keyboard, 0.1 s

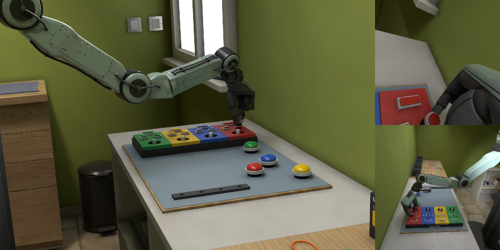R 161 485 2062, 0 100 0, 50 0 86, 13, tips 20 33 148, 21 75 150, 9 54 76, -13 51 68. Base. Camera 572, -1 24 97, 100 5 0

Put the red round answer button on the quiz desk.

> f2 x13
